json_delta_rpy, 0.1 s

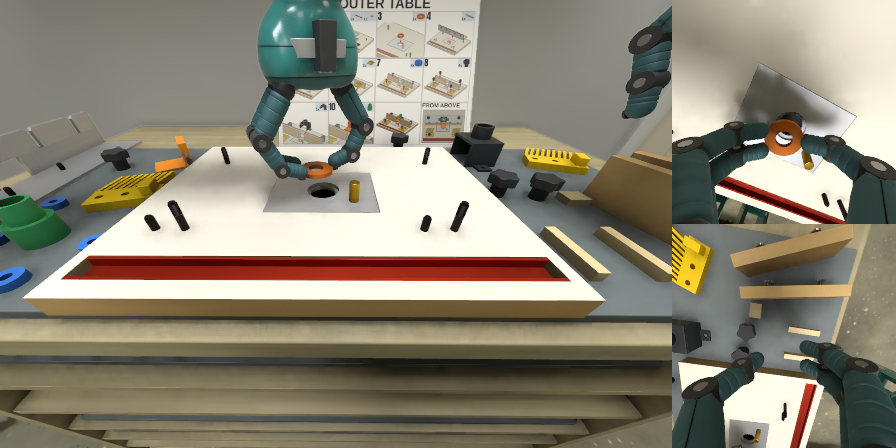R 390 -290 141, 1 -3 -100, -98 -20 0, 39, tips 0 -31 145, 12 25 146, -12 25 147. L 440 23 63, -1 1 -100, 41 -91 -1, 30, tips 0 25 130, 12 -23 130, -12 -22 131. Base. Head 0 38. Camera 189 0 179, 79 0 -62, 0 -100 0

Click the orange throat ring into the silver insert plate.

{"right": {"position": {"x": -3.7, "y": -21.0, "z": -2.0}, "rotation": {"roll": 0.2, "pitch": 0.0, "yaw": -11.6}, "grip": 0.25}, "left": {"position": {"x": 0.3, "y": -2.0, "z": -3.3}, "grip": 0.13}}
